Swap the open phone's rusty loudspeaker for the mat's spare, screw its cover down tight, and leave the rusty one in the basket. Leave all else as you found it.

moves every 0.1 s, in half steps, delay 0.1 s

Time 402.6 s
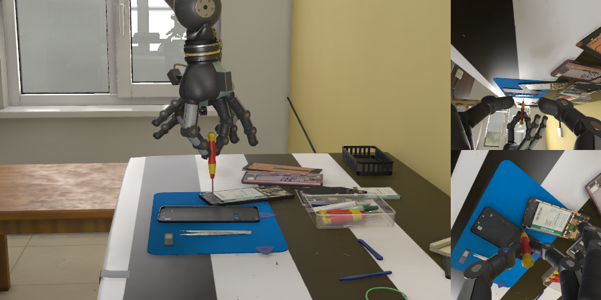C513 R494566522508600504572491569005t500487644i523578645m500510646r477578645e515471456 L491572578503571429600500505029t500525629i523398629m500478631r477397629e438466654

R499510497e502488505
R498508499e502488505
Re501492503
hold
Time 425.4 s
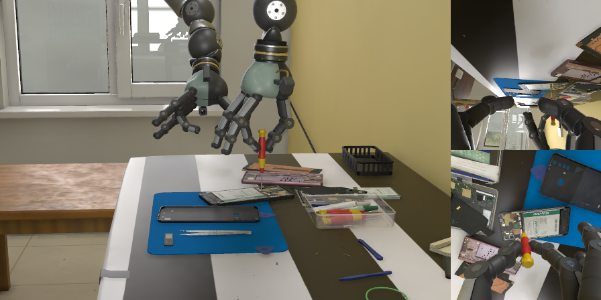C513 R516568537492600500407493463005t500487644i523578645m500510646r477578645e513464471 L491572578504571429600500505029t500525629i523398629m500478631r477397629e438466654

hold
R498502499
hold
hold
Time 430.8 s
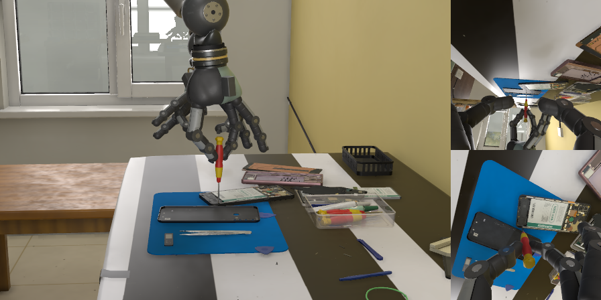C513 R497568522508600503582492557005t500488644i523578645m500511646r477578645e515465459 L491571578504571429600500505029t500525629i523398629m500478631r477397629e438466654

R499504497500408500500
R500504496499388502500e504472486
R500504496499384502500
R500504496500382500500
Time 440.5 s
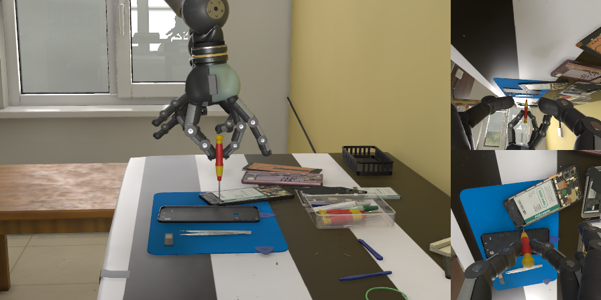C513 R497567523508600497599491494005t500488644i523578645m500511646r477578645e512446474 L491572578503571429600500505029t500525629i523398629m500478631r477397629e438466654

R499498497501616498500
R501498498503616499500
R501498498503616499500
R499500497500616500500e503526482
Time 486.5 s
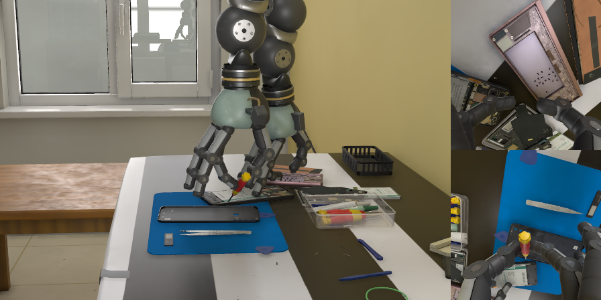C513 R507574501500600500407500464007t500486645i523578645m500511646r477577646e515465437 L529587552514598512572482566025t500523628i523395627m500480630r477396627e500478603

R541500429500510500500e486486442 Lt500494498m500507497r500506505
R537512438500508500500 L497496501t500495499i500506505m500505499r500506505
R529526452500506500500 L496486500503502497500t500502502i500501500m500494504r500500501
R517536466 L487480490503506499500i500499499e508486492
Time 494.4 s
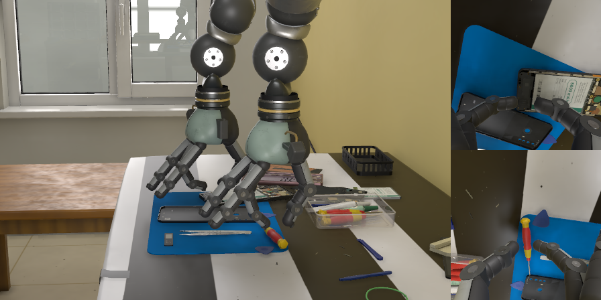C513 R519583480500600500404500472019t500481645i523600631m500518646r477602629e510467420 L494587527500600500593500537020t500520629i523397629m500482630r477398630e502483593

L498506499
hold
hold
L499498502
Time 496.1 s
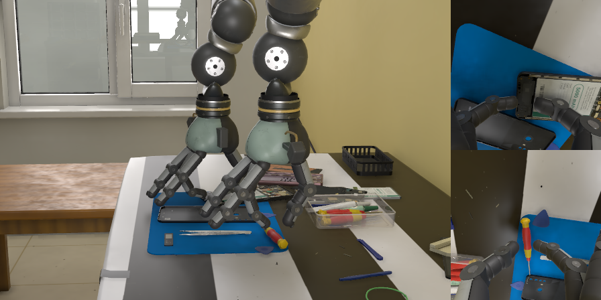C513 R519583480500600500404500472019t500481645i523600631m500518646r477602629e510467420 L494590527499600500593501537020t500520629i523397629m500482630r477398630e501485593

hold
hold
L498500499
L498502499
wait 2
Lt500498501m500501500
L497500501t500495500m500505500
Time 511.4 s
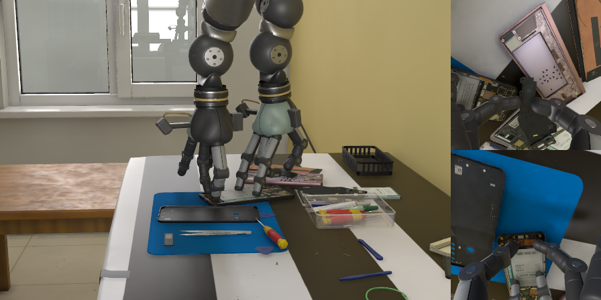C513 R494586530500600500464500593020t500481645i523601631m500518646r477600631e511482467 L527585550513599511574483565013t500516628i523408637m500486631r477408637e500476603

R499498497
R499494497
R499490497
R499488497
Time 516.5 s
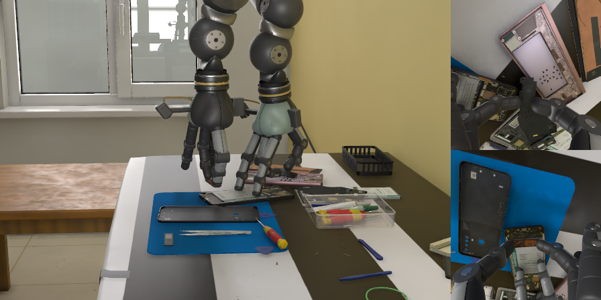C513 R494580530500600500466500594030t500474645i523586642m500522646r477578645e512479466 L527585550513599511574483565013t500516628i523408637m500486631r477408637e500476603

R499464452503504499500e515456454 L496454500
R507458438503508497500e513464434 L489444506500504500500
R524456428505514493500e510464415 L472452525498516506500
R541458424506520492500e503468406 L454468548495526513500
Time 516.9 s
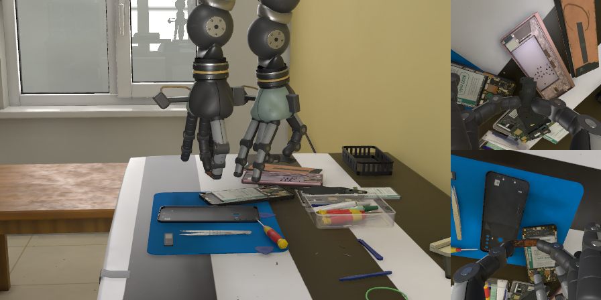C513 R494572520501600501468500595030t500474645i523587642m500522646r477578645e515470457 L527577551514598511574482564013t500516628i523409638m500486631r477409638e500471605

R555464428507526490500e498472399 L447480558492530514500
R564470432507530488500e491474403 L448486556492528514500
R571476437510530487500e485478409 L454490548493524510500
R578478440510532487500e482482416 L462492538494520508500
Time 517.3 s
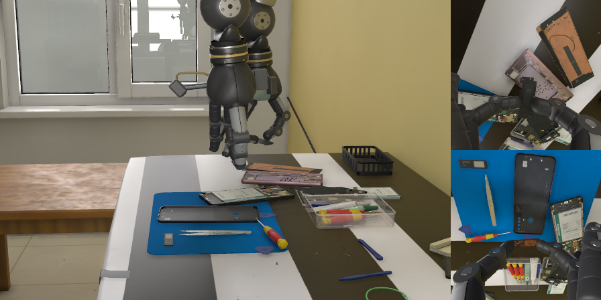C513 R506565505510599505486496599030t500474645i523587642m500522646r477578645e515463436 L516572562506600504587492548013t500516628i523409638m500486631r477409638e492466621

R581484448508532486500e482492431 L473494528497516507500
R587490454508530486500e480506439 L481494520498512506500
R590496462510530487500 L489496511
R593500466510532487500
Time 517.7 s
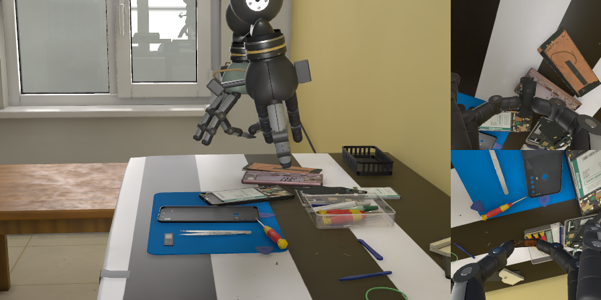C513 R525561493521597509509489599030t500474645i523587642m500522646r477578645e510461420 L510571569501600501593498537013t500516628i523409638m500486631r477409638e485464629

R593500470508530486500
R591502471508528486500 L498500499
R581500474508526486500
R571500476507524488500e498502495
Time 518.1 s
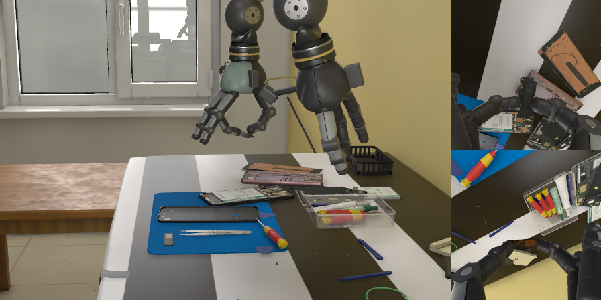C513 R546562486532594509530481593030t500474645i523587642m500522646r477578645e507464414 L509571569501600500593499537013t500516628i523409638m500486631r477409638e484464630

R561500480507520490500
R550498484506516492500
R538500488503512493500
R528500490502510494500
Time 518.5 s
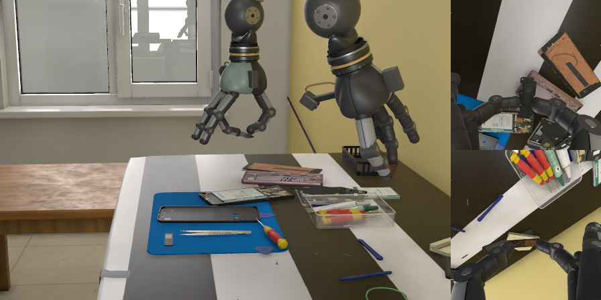C513 R560562482540591508543474587030t500474645i523587642m500522646r477578645e507464413 L509571569501600501593499537013t500516628i523409638m500486631r477409638e484464630

R513498495
hold
hold
hold
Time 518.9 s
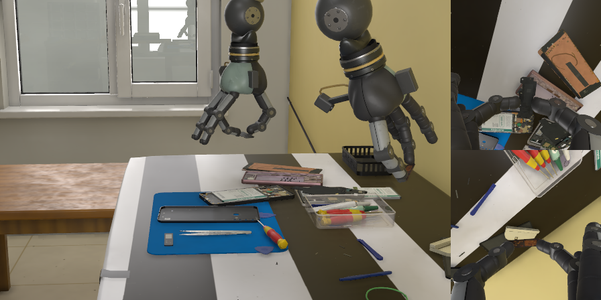C513 R564562480542590507546472584030t500474645i523587642m500522646r477578645e507465413 L509571569501600501593499537013t500516628i523409638m500486631r477409638e484464630

hold
hold
B500500507
B500500518
R499498502 B500500532
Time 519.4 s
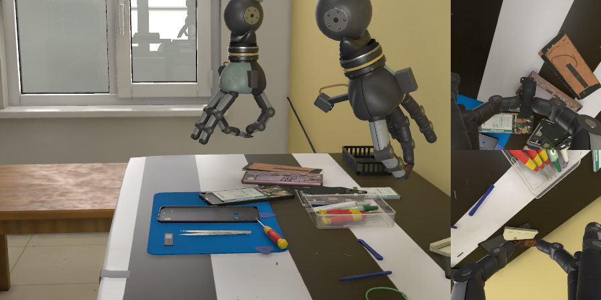C513 R565562482542590508545472585030t500474645i523587641m500522646r477578645e507465413 L509571571501600501592499538013t500516628i523409638m500486631r477409638e483464630

B500500543
B500500553
B500500563
B500500569
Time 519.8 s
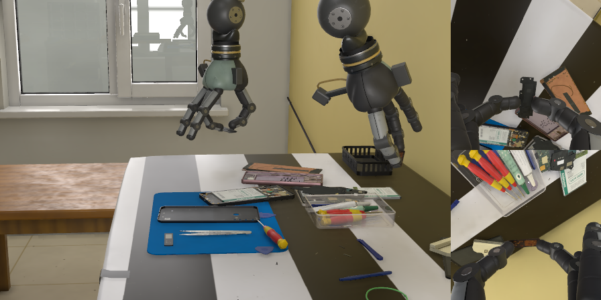C513 R567562505541590513532472590030t500474645i523587641m500522646r477578645e518465426 L499571584501600501586499551013t500516628i523409638m500486631r477409638e468464638

B500500573
B500500575
B500500576
B500500573
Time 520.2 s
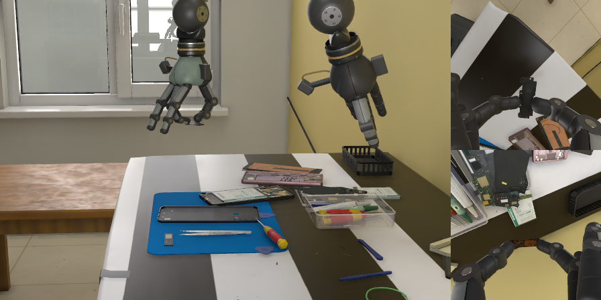C513 R564562540537590522511472595030t500474645i523587641m500522646r477578645e534465452 L480571603501600501573499568013t500516628i523409638m500486631r477409638e438464648

B500500567
B500500560
B500500553
B500500542
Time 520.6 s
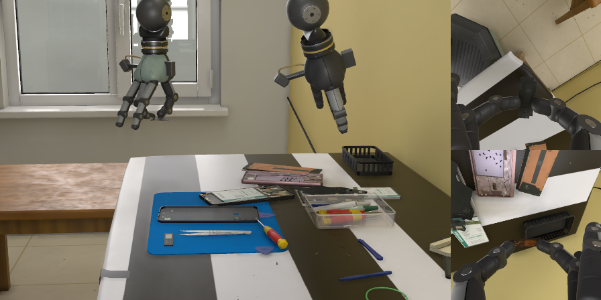C513 R554562570532590529492472596030t500474645i523587641m500522646r477578645e543465479 L460571615501600501558499581013t500516628i523409638m500486631r477409638e409464652

B500500529
B500500516
hold
R500498496502500501500
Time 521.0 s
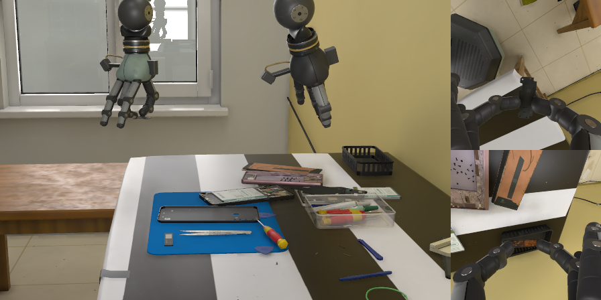C513 R549562581530590531485472595030t500474645i523587641m500522646r477578645e545465493 L452571619501600501552499586013t500516628i523409638m500486631r477409638e395464651

hold
hold
hold
R516502509
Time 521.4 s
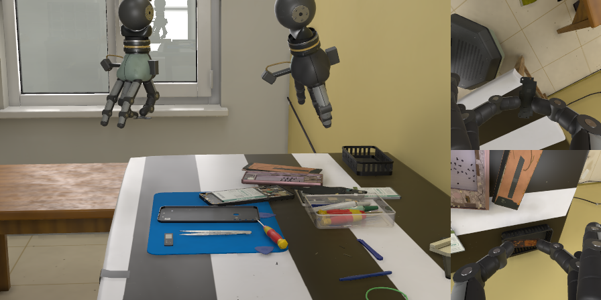C513 R549562581529590532485472595030t500474645i523587641m500522646r477578645e545465492 L452571618500600501552499586013t500516628i523409638m500486631r477409638e395464651

R535506519
R555512530500502500500
R569516536
R580518543e485512550
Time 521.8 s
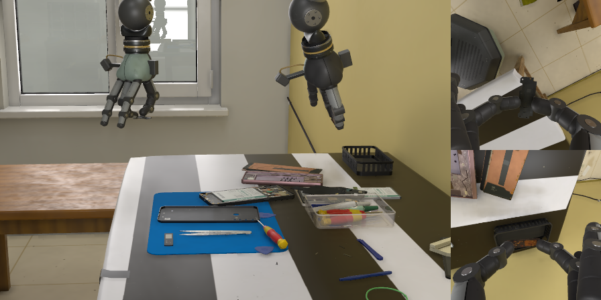C513 R559564586529590531486472595030t500474645i523587641m500522646r477578645e544466495 L452571618500600501552499586013t500516628i523409638m500486631r477409638e395464651

R579522545
R558538533
R530558515501502498500
R512562503
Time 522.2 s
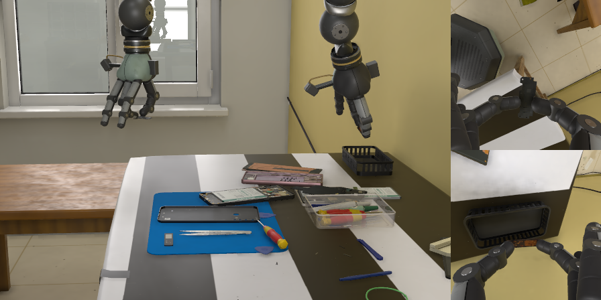C513 R573572594529591531486472595030t500474645i523587641m500522646r477578645e541470505 L452571618500600501552499586013t500516628i523409638m500486631r477409638e395464651

R503552499
R499540497
R497530497
R497520497
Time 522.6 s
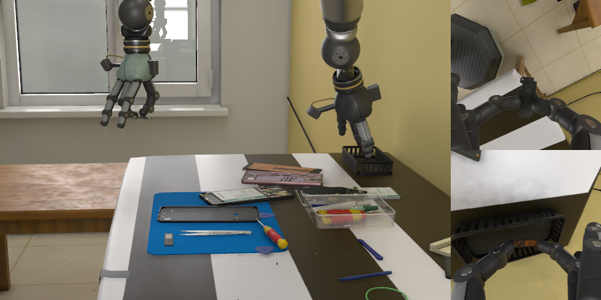C513 R574583595530590531487472595030t500474645i523587641m500522646r477578645e537478509 L452571618500600501552499586013t500516628i523409638m500486631r477409638e395464651

R498510499
hold
R499500497
hold
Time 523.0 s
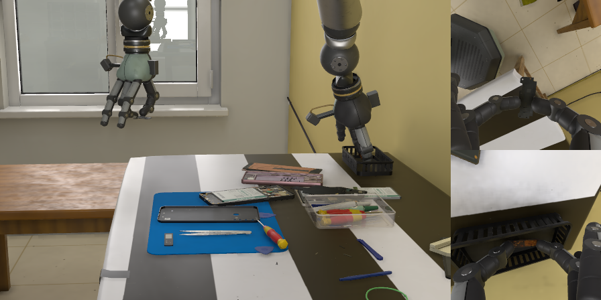C513 R574585595530590531487472595030t500474645i523587641m500522646r477578645e536480509 L452571618500600501552499586013t500516628i523409638m500486631r477409638e395464651

hold
hold
hold
R497498497
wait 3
R499500497
hold
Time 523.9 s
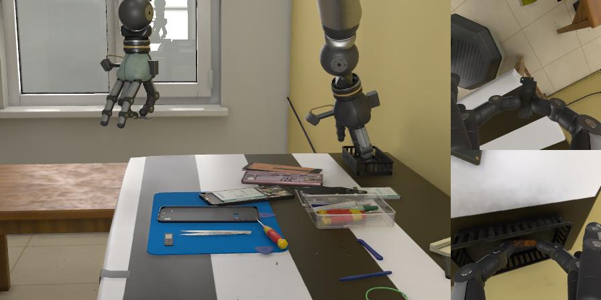C513 R574585594530590531487472595030t500474645i523587641m500522646r477578645e536480509 L452571618500600501552499586013t500516628i523409638m500486631r477409638e395464651

R499500497
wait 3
R499500497
R499502497
hold
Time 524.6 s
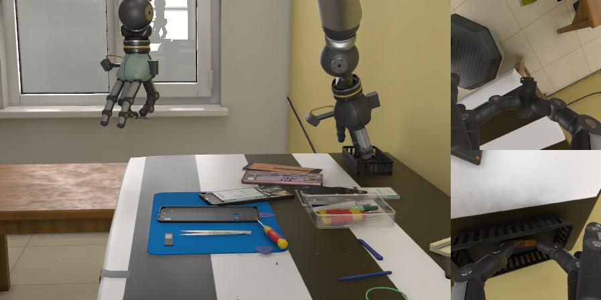C513 R574586594530590531487472595030t500474645i523587641m500522646r477578645e536481509 L452571618500600501552499586013t500516628i523409638m500486631r477409638e395464651

hold
R498498499t500512496i500504497m500483494r500503499
R498496499t500505498m500492497r500512494
Rt500498500i500511492m500503500r500518490
Rt500495500m500507500r500514492
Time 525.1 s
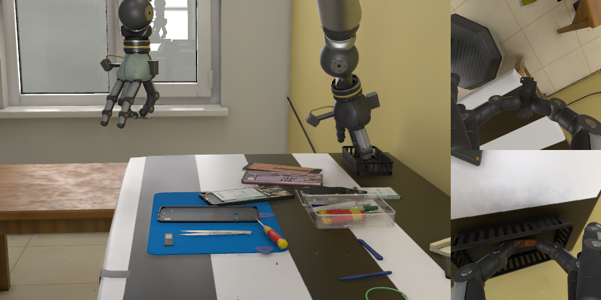C513 R574586594530590531487472595031t500474645i523587641m500522646r477585642e536481509 L452571618500600501552499586013t500516628i523409638m500486631r477409638e395464651

R499496497t500494501m500508501r500512491
Rt500496501m500505501
Rt500498500i500504496
Ri500504496r500504497
Rr500503498
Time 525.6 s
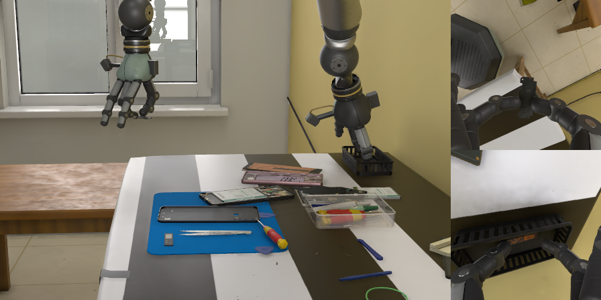C513 R574586594530590531487472595042t500470645i523598634m500529647r477597634e536481509 L452571618500600501552499586013t500516628i523409638m500486631r477409638e395464651

Ri500505495r500504496
R499494497r500504497
R499478497e503484503
R499458497
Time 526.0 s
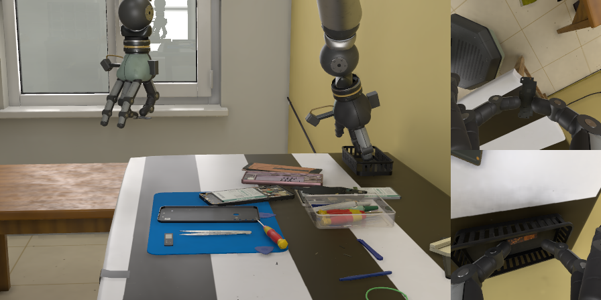C513 R574585594530590531487472595042t500469645i523597634m500529647r477599632e537481509 L452571618500600501552499586013t500516628i523409638m500486631r477409638e395464651

R499438497
R491426496
R468430482
R442444469e519462465
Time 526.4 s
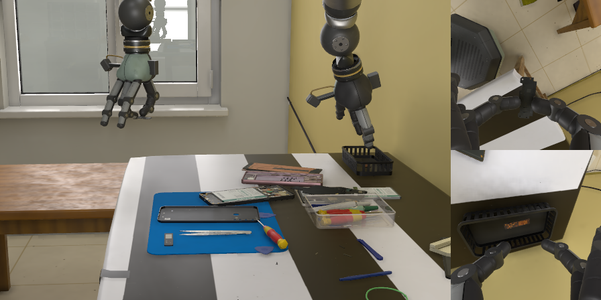C513 R572571594530590531487472595042t500469645i523598634m500529647r477603629e541471503 L452571618500600501552499586013t500516628i523409638m500486631r477409638e395464651

R428460460
R425472461
R432482465
R444488469
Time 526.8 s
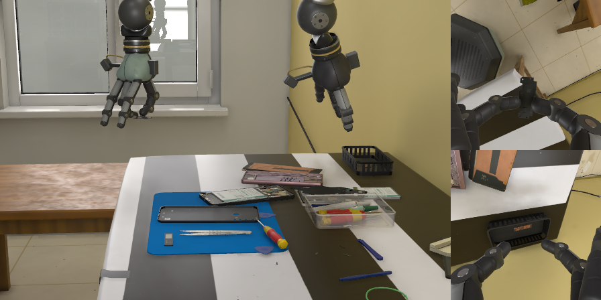C513 R559564587530590531487472595042t500469645i523598634m500529647r477603629e544467497 L452571618501600501552499586013t500516628i523409638m500486631r477409638e395465651

R456490477
R464490482
R479494489
hold
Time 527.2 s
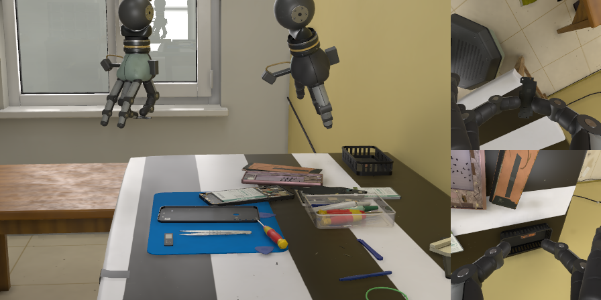C513 R549562582530590531487472595042t500469645i523598634m500529647r477603629e545466493 L452571618500600501552499586013t500516628i523409638m500486631r477409638e395465651

hold
hold
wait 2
B500500494
B500500482
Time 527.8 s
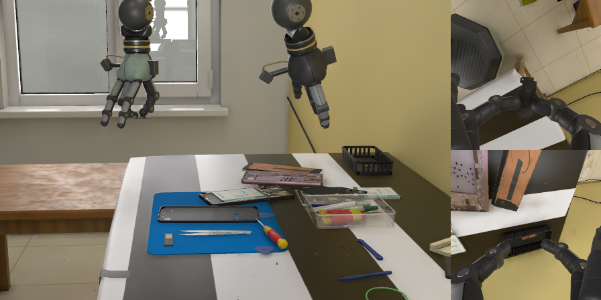C513 R548562581530590531487472595042t500469645i523598634m500529647r477603629e545466493 L452571618500600501552499586013t500516628i523409638m500486631r477409638e395465651

B500500468
R502498496 B500500457
B499500447
B499499438
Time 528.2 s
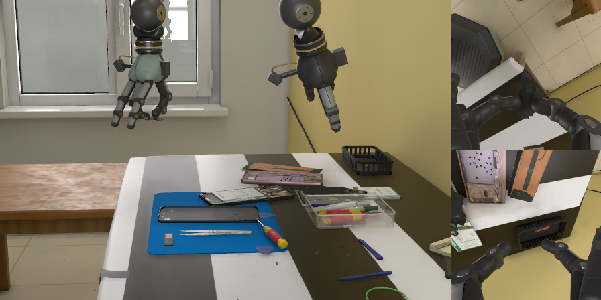C513 R554562569533590528495472596042t500469645i523598634m500529647r477603629e543466481 L461571614501600501559499581013t500516628i523409638m500486631r477409638e407465652

B499499431
B500500427
B500500424
B499500425
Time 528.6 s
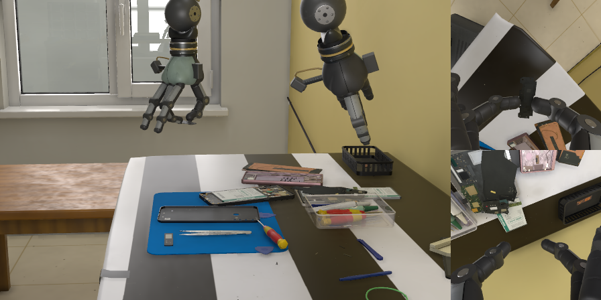C513 R563561538538590521514472595042t500469645i523598634m500529647r477603629e534466454 L481571601501600501574499567013t500516628i523409638m500486631r477409638e436465648

B499500427
B499500430
B500499437
B500499447
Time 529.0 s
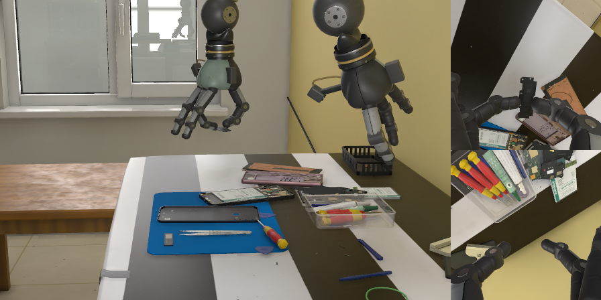C513 R565561499542590511537472588042t500469645i523598634m500529647r477603629e515466422 L501571580501600501588499547013t500516628i523409638m500486631r477409638e472465636

B500500456
B500500468
B500500480
B500500492
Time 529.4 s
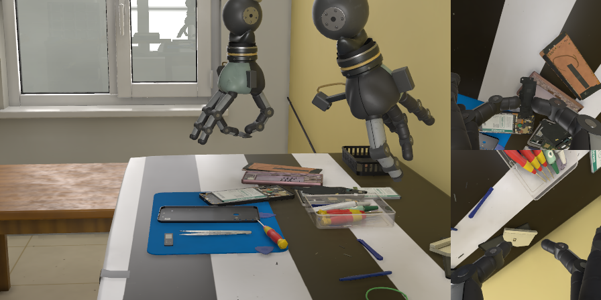C513 R563562481543590507547472584042t500469645i523598634m500529647r477603629e507466413 L509571569501600501593499537013t500516628i523409638m500486631r477409638e484465629

hold
hold
hold
hold
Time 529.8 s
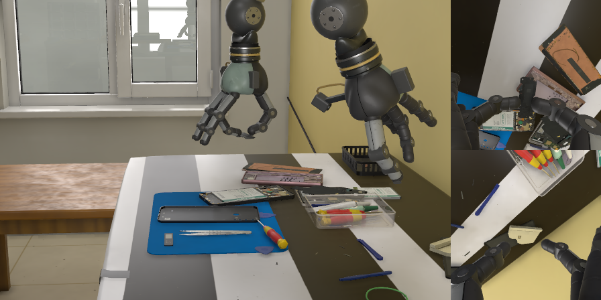C513 R563561479543590506548472583042t500469645i523598634m500529647r477603629e505466411 L510571568501600501593499536013t500516628i523409638m500486631r477409638e485465628

R478500499499496502500t500502500m500498500
R457500499498492506500t500503500m500494499r500499501
R435502498496488509500t500501500m500498500r500501500
R423502502495484511500t500503500m500495499r500499500
